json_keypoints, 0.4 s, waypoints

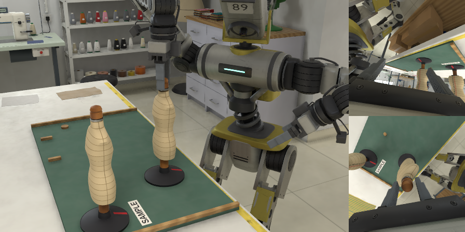R 419 -62 301, 0 0 -100, -94 -34 0, 42. L 265 221 158, 1 -74 -67, 100 1 1, 105. Base. Camera 1236 532 613, -77 -52 -38, -56 83 0
{"right": {"points": [419.2, -61.8, 421.4, 448.1, -51.7, 301.4, 390.2, -72.7, 301.5]}, "left": {"points": [263.6, 310.7, 238.6, 327.2, 221.9, 158.7, 202.1, 221.1, 158.0]}, "base": [0.0, 0.0, 0.000]}

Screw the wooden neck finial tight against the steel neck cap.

{"right": {"points": [411.4, -67.9, 455.0, 440.4, -57.7, 335.0, 382.5, -78.7, 335.0]}, "left": {"points": [263.7, 310.7, 238.6, 327.2, 221.9, 158.6, 202.1, 221.1, 158.0]}}
